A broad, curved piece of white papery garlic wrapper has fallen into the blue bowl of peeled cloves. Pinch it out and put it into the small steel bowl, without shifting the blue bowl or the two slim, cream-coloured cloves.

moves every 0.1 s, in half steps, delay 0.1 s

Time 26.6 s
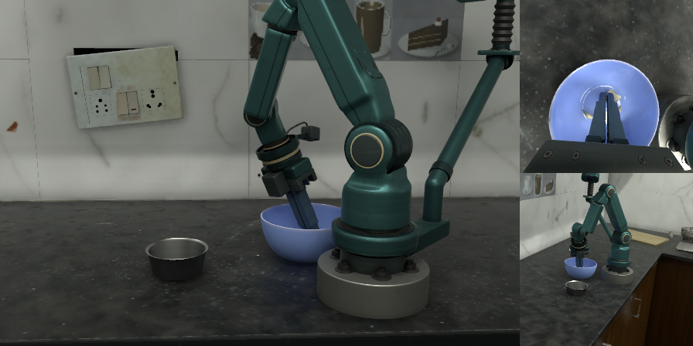C513 R526580469538592507561481423002

R500494500500500500508
R498484499
R497460498
R496436499
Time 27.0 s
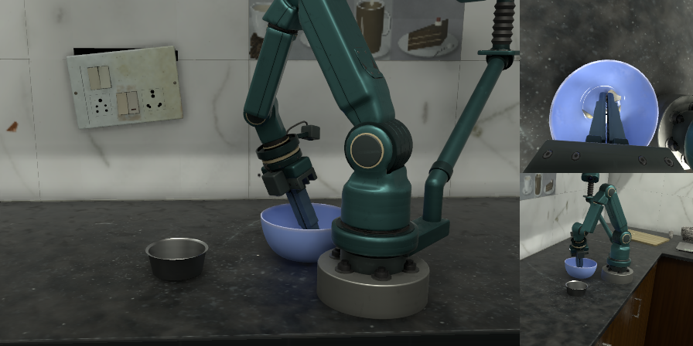C513 R526579469538592507561481423002

R494416498500498500500
R491406499500494500500
R478414499503486500500
R462432502504478501500
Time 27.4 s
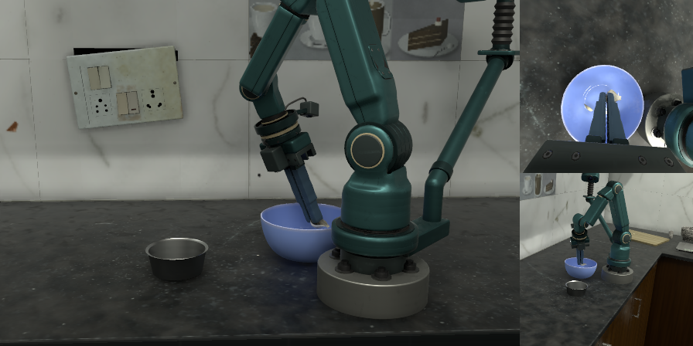C513 R524566469537592509562482424002

R434456502504472501500
R410476502506468502500
R389490494508466503500
R377498483508466506500
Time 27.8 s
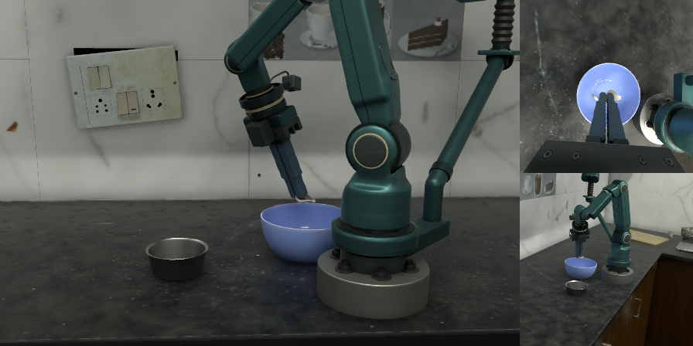C513 R514559470535592517573484433002

R371502467510464510500
R369506453512464514500
R368514437514462518500
R372522425515462521500
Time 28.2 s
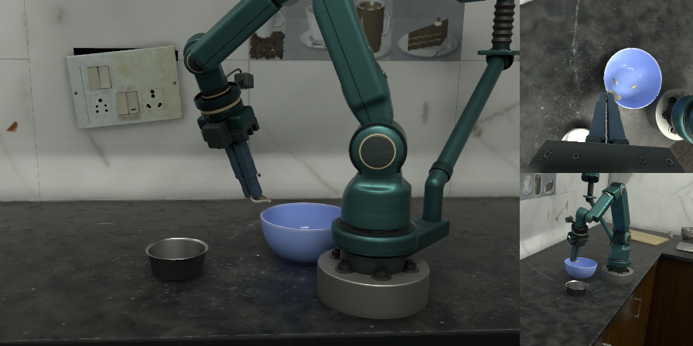C513 R497559466529592527583490445002

R383530413514462522500
R395534410511462523500
R416532418508464523500
R437528430505468521500
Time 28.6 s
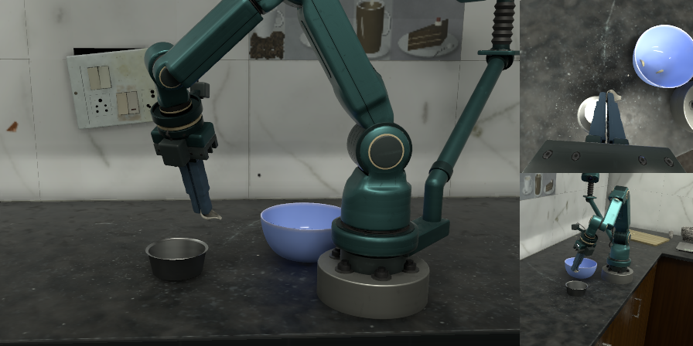C513 R477564452511591540594504465002

R459520451502476514500
R478512469500484510500
R489506485
hold
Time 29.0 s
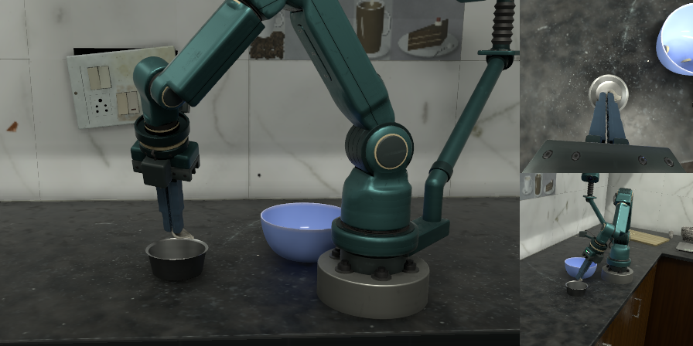C513 R471566445499591542597511477002

hold
hold
hold
R500510503
R501522506
